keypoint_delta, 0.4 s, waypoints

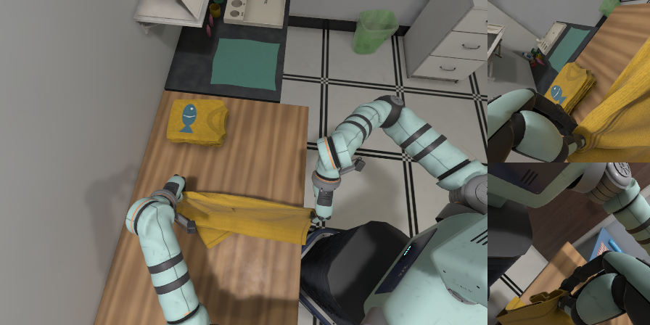R 198 689 121, 0 100 -1, -13 -1 -99, 0, tips 12 40 101, 19 47 105, 1 45 104. L -177 690 172, -10 100 1, -14 0 -99, 0, tips 16 -35 103, 18 -48 106, 8 -46 105. Base. Camera 901, 0 93 36, 100 0 0

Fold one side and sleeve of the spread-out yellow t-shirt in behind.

R505540541500499501500499501t506528481i497474485m504489494 L503539543504501498504501498t503467478i497528484m496513493 B500500500
